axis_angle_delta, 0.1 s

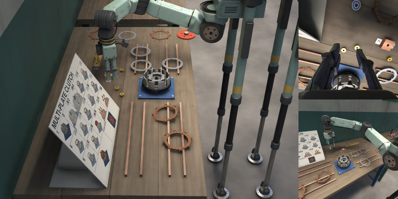R 679 282 119, -1 -1 -100, 28 -96 0, 36. Base. Camera 490 1706 1052, 2 -80 -60, -100 -1 -1

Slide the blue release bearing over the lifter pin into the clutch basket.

position: 6.4 0.6 -2.0; rotation: 0.06 -0.11 -0.99 9.4
base: 0.0 0.0 0.0
